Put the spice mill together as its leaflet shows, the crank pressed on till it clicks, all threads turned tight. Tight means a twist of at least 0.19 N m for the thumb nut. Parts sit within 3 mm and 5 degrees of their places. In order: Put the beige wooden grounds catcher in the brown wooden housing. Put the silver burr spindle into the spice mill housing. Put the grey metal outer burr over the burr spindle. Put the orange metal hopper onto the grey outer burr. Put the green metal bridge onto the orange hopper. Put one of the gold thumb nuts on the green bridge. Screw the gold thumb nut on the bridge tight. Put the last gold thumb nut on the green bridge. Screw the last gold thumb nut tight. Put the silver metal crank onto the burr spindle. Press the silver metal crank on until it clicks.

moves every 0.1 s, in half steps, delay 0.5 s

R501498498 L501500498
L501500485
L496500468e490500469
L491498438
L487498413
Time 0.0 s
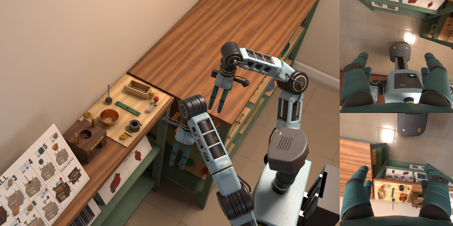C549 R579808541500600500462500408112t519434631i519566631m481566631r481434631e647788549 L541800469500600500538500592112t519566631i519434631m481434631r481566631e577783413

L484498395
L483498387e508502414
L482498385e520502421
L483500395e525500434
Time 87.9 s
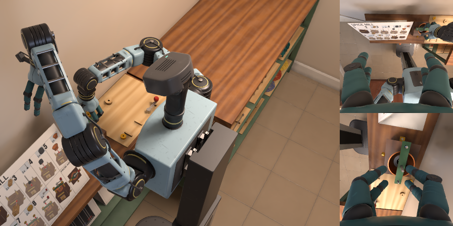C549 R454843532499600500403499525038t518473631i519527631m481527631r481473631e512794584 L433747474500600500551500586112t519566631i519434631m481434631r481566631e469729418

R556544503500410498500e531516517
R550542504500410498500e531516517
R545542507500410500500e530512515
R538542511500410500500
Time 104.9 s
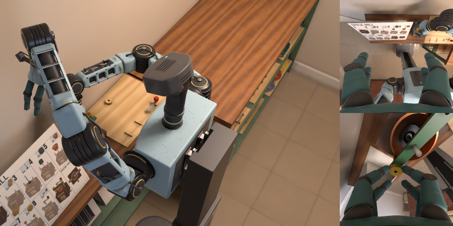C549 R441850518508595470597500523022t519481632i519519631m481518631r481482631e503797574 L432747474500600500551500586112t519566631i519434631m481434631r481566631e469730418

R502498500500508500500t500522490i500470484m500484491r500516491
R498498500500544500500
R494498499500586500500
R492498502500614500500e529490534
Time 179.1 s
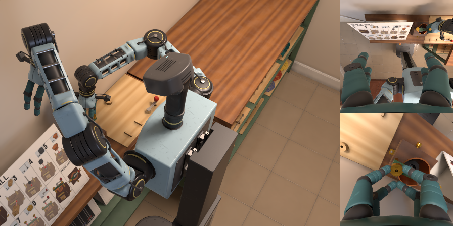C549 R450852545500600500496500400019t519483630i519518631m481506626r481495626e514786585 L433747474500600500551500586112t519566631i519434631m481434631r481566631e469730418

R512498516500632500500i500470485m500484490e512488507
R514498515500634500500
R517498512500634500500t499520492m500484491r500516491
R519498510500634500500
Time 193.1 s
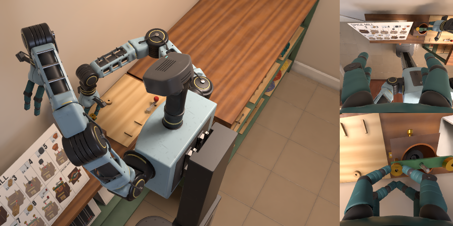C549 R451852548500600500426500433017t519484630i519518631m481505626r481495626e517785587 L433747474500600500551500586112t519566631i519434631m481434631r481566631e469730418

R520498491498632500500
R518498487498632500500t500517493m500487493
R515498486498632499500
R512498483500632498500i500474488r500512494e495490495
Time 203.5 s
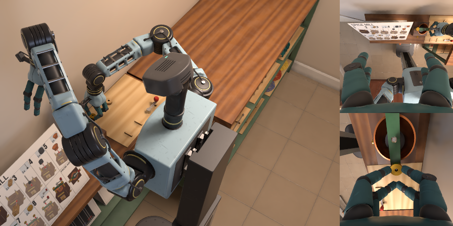C549 R456852548500600500417500556017t518483629i519517631m481505626r481495626e520782589 L432747474500600500551500586112t519566631i519434631m481434631r481566631e469730418

hold
hold
hold
R505496497500514500500
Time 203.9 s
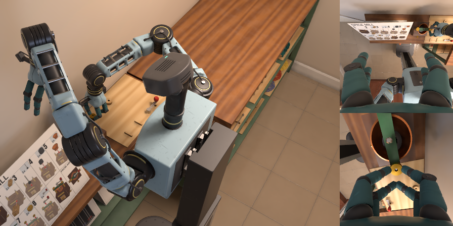C549 R457852548500600500429499570017t518483629i519517631m481505626r481495626e520782589 L433747474500600500551500586112t519566631i519434631m481434631r481566631e469730418

R507496496500526500500
R507496494498536500500t501526487i499459472m500475482
R507496494498536500500
R507496494498528500500
R505496497
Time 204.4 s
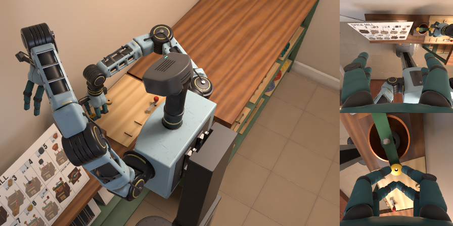C549 R457852548500600501432499573017t518483629i519517631m481505626r481495626e520782589 L432747474500600500551500586112t519566631i519434631m481434631r481566631e469730418

hold
hold
R505496497500510500500
R505496497500520500500i499459472
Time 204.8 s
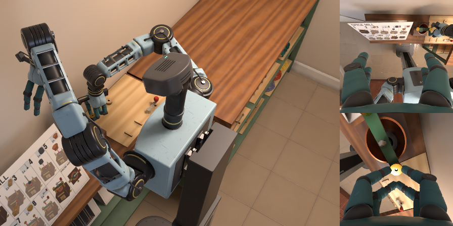C549 R458852547500600500447500584017t517483630i519517631m481505626r481495626e520782589 L432747474500600500551500586112t519566631i519434631m481434631r481566631e469730418

R507496494500526500500i499459472
R507496494500526500500i498459472
R505496495500520500500i498459472
Ri498459472
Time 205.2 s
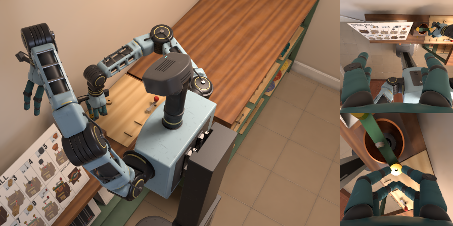C549 R458852547500600500450500586017t517483630i519517631m481505626r481495626e520782589 L432747474500600500551500586112t519566631i519434631m481434631r481566631e469730418

Ri498459472
Ri498459471
Ri498459471
Rt501520491i498466481m500480487r500520487
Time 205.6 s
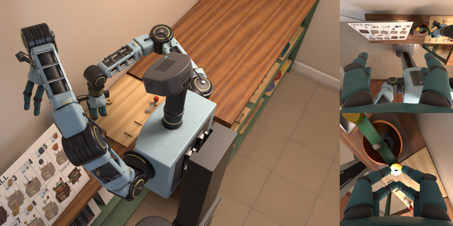C549 R458852546500600500461500592018t517483630i519517631m481505626r481495626e520782589 L432747474500600500551500586112t519566631i519434631m481434631r481566631e469730418

Rt501507498i499488496m500493497r500507497
Rt500499500i500501500m500501500r500499500
Rt500497500i500503500m500503500r500497500
R504498499t500495500i500504499m500504500r500496500
hold
R502500500t500499500
Rt501501500i500501500m500507501r500494501
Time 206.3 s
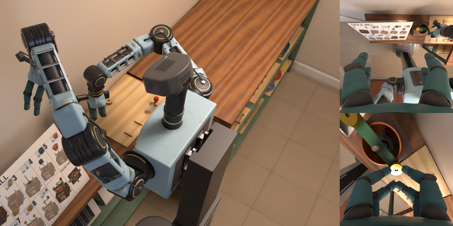C549 R458852546500600500464500593020t516482630i519519632m481506627r481494627e520782589 L433747474500600500551500586112t519566631i519434631m481434631r481566631e469730418

Rt501500501m500510503r500491503
Rm500511503r500490503
Rt501498501m500509503r500491503
Rm500506502r500494502
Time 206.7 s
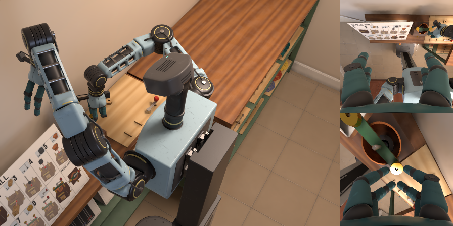C549 R458852546500600500465500594028t517478630i519523631m481509627r481490627e520782589 L433747474500600500551500586112t519566631i519434631m481434631r481566631e469730418

R500498498t501499500m500504501r500496501
hold
hold
R502500500
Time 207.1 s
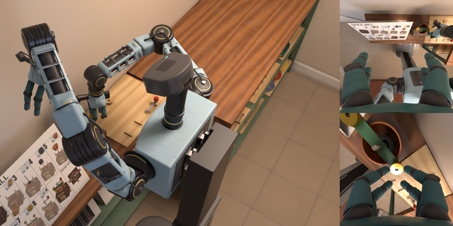C549 R458852546500600500465500594029t518478631i519523631m481519630r481481630e520782589 L433747474500600500551500586112t519566631i519434631m481434631r481566631e469730418

hold
hold
hold
R502502500
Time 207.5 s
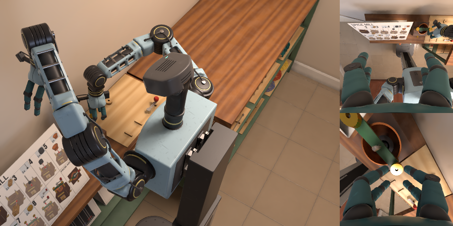C549 R458852546500600500465500594030t518477631i519523631m481523631r481477631e520782589 L433747474500600500551500586112t519566631i519434631m481434631r481566631e469730418

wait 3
R504480499
R506464501t500497500i500503500m500503500r500497500
R517460510500496500500
R532470523500490500500e535482516
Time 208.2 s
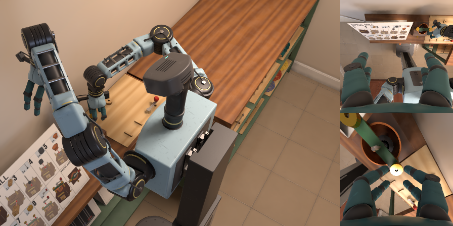C549 R458852546500600500465500594030t518477631i519523631m481523631r481477631e520782589 L433747474500600500551500586112t519566631i519434631m481434631r481566631e469730418

R556496544500482500500
R577520561500474500500
R590540573500470500500
R595548576500468498500
R595552576500470498500
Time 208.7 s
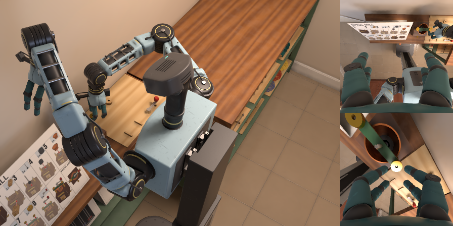C549 R459847547500600500463500593034t518474631i519525631m481525631r481475631e523780590 L433747474500600500551500586112t519566631i519434631m481434631r481566631e469730418

R594550574501470498500
R594552574502470500500e613526509
R594550574502468500500
R594550574502468500500
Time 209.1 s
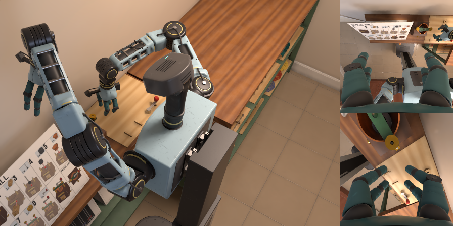C549 R472850557499600500450499586036t518474631i519526631m481526631r481474631e540783597 L433747474500600500551500586112t519566631i519434631m481434631r481566631e469730418

R594550574501468498500
R594550572501470498500
R589550571501470498500
R577542561502476500500
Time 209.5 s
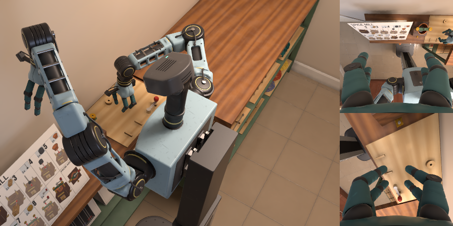C549 R488859571499600500435499576036t518474631i519526631m481526631r481474631e560788599 L433747474500600500551500586112t519566631i519434631m481434631r481566631e469729418

R561532547502480500500
R538518528
R519508512501494498500
hold
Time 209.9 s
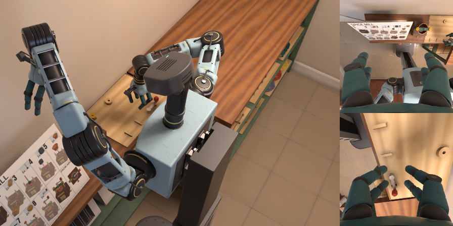C549 R502867582499600500423500564036t518474631i519526631m481526631r481474631e575792597 L433747474500600500551500586112t519566631i519434631m481434631r481566631e469729418

R502500500
hold
hold
hold
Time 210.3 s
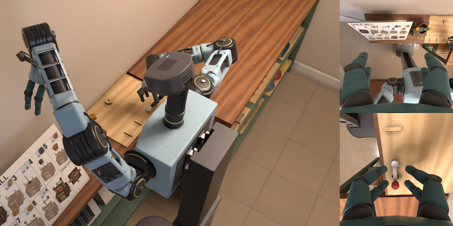C549 R514874591499600500415499553036t518474631i519526631m481526631r481474631e587795592 L433747474500600500551500586112t519566631i519434631m481434631r481566631e469729418

hold
hold
R499498496
hold
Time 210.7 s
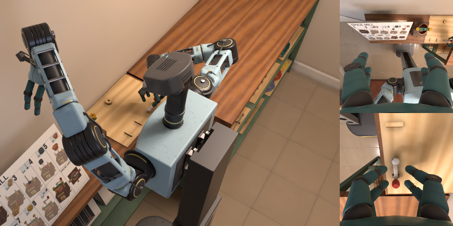C549 R515874592500600500415500552036t518474631i519526631m481526631r481474631e587795592 L433747474500600500551500586112t519566631i519434631m481434631r481566631e469729418

R499498496
R499498496
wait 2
R503516497
R505534497
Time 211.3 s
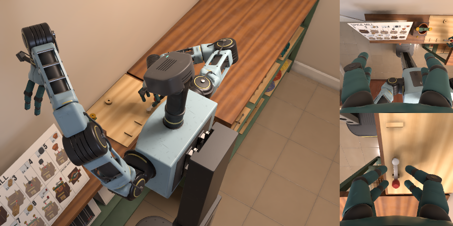C549 R514874592500600500415500553036t518474631i519526631m481526631r481474631e587795592 L433747474500600500551500586112t519566631i519434631m481434631r481566631e469729418

R505550497
R503554497
R503548497
R501534498500498502500
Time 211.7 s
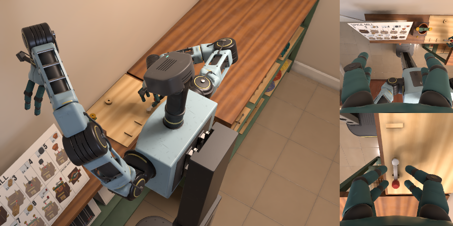C549 R514874591500600500415500552036t518474631i519526631m481526631r481474631e587795592 L433747474500600500551500586112t519566631i519434631m481434631r481566631e469729418

R501518498
hold
R501502496500500500500
Rt500505500i500495500m500496500r500504500
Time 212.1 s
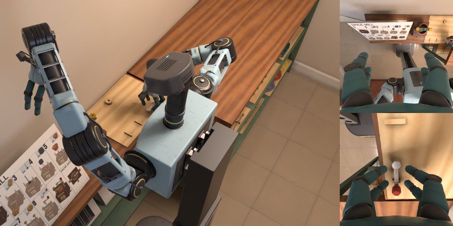C549 R515883591500600500415500553036t518474631i519526631m481526631r481474631e584795594 L433747474500600500551500586112t519566631i519434631m481434631r481566631e469729418

hold
Rt500505500m500496500
Rt500505500i500495500m500496500r500504500
Rt500505500i500495500m500496500r500504500
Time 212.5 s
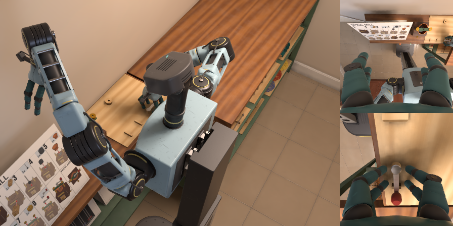C549 R515886591500600500414500552036t518474631i519526631m481526631r481474631e583796594 L433747474500600500551500586112t519566631i519434631m481434631r481566631e469729418

Rt500505500i500495500m500496500
Rt500505500i500495500m500496500r500504500
Rt501500500i500500499m500496500
Rt500499500i500501500m500496501r500504501
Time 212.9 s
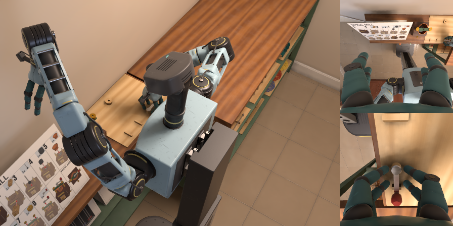C549 R515886591500600500415500552026t518479631i519522631m481522631r481478631e583796594 L433747474500600500551500586112t519566631i519434631m481434631r481566631e469729418

Rm500496501r500504501
Rm500496500
Rm500494500r500505500
Rm500494500r500506500
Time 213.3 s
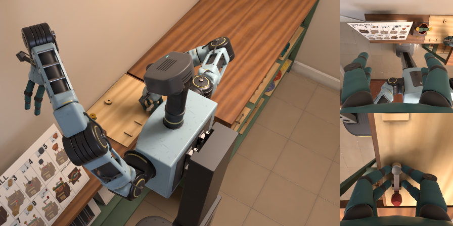C549 R515886591500600500414500552019t518483631i519518631m481518631r481482630e583796594 L433747474500600500551500586112t519566631i519434631m481434631r481566631e469729418

Rm500499500r500506500
Rt500506498i500491497m500491496r500509496
Rt500516493i500476490m500477487r500523487
Rt500524488i500465480m500465477r500534477
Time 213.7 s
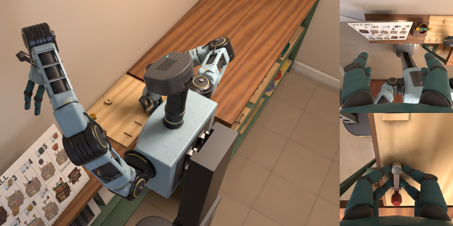C549 R515886591500600500415500552021t519482631i519519631m481514631r481486631e583796594 L433747474500600500551500586112t519566631i519434631m481434631r481566631e469729418

Rt500525487i500464478m500463474r500536474
Rt500523488r500535475
hold
Rr500534476
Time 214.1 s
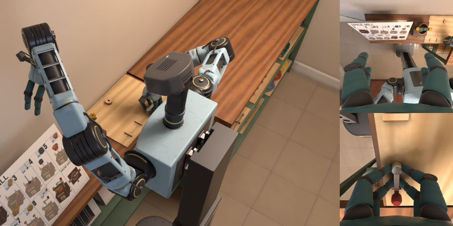C549 R515886591500600500415500552017t519484631i519517631m481512631r481489631e583796594 L433747474500600500551500586112t519566631i519434631m481434631r481566631e469729418

hold
hold
R501478498
R497456495
R481432482
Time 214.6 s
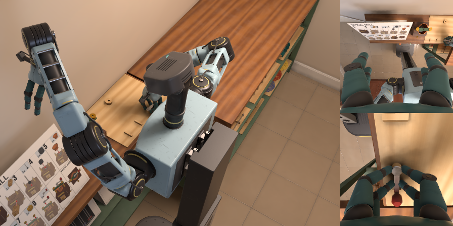C549 R515886591500600500415500552015t519486630i519516630m481511631r481490631e583796594 L433747474500600500551500586112t519566631i519434631m481434631r481566631e469729418

R461418466
R439418445
R421426431
R411436421
R406440418500500502500
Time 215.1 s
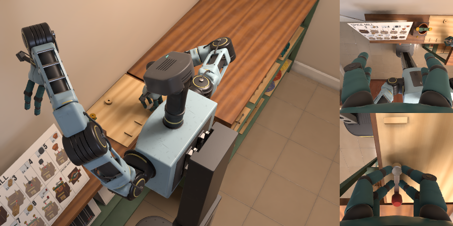C549 R514880590500600500415500552015t519486629i519516630m481511631r481490631e584795593 L433747474500600500551500586112t519566631i519434631m481434631r481566631e469729418

R405442416e381470517 Le500502500
R405444416500498502500
R408444418
R406444418
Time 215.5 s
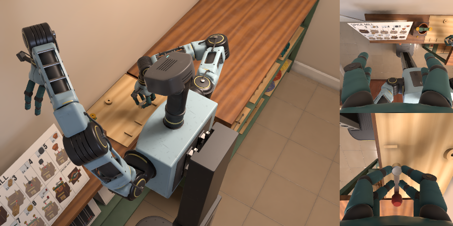C549 R501867580500600501415500552014t519486629i519516630m481511631r481490631e573793597 L433747474500600500551500586112t519566631i519434631m481434631r481566631e469729418

R406444418
R406442418500500502500e383470467
R405442416e386464456
R405442416501500504500
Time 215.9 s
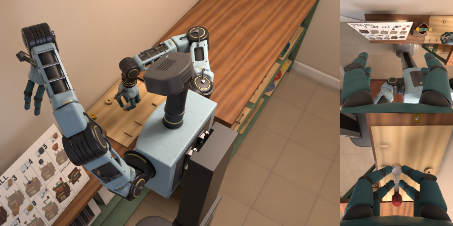C549 R485857566500600501414499551014t519486629i519516630m481511631r481490631e552788599 L433747474500600500551500586112t519566631i519434631m481434631r481566631e469730418

R406446418
R411452421
R431478439
R455502460
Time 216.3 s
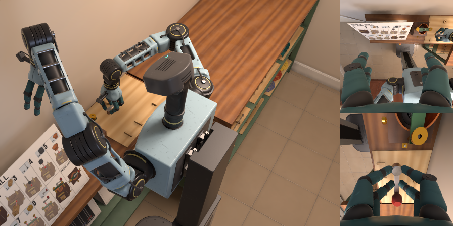C549 R468848552500600502414499551014t519486629i519516630m481511631r481490631e531783594 L433747474500600500551500586112t519566631i519434631m481434631r481566631e469730418

R479516481
R492514494
hold
Rt500522490i500464477
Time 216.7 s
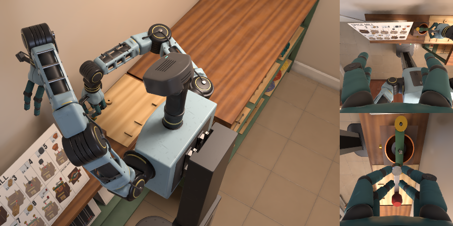C549 R454840540499600502414498551014t519486629i519516630m481511631r481490631e517779586 L433747474500600500551500586112t519566631i519434631m481434631r481566631e469730418

hold
hold
hold
hold
